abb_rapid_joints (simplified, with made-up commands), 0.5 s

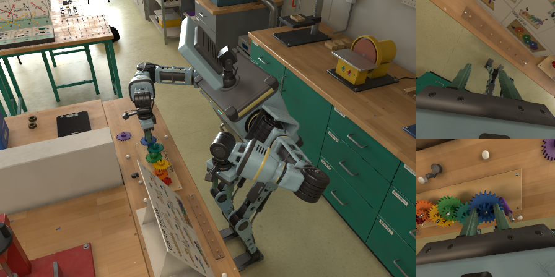R joints 119 37 -84 111 -86 96 -101, 459 -140 112, 0 1 -100, -8 -100 -1, 33. L joints 147 83 -94 128 -71 107 -114, 345 383 195, 0 0 -100, 31 -95 0, 60. Torso joints 400. Base. Camera 777 1168 1131, -34 -71 -62, -90 44 -1
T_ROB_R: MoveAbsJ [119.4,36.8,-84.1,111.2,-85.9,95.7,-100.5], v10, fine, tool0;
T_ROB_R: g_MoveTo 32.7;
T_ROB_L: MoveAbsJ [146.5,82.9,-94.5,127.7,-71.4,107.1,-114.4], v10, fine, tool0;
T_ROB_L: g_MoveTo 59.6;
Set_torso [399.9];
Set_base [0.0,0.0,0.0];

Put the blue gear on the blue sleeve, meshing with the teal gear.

T_ROB_R: MoveAbsJ [118.7,36.9,-84.4,111.4,-86.7,95.1,-100.5], v20, fine, tool0;
T_ROB_R: g_MoveTo 21.7;
